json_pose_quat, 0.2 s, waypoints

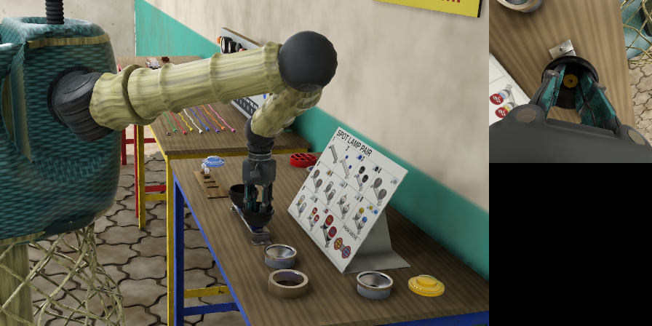R 523 -214 79, 1 1 -100, -59 81 0, 29. Base. Camera -313 -1633 751, 46 83 -31, 88 -48 3
{"arm": {"position": [0.523, -0.214, 0.079], "rotation": [0.005, -0.309, 0.951, 0.003], "gripper": 0.029}, "base": [0.000, 0.000, 0.000]}

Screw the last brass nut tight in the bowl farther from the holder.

{"arm": {"position": [0.524, -0.214, 0.077], "rotation": [0.005, -0.402, 0.916, 0.003], "gripper": 0.019}}
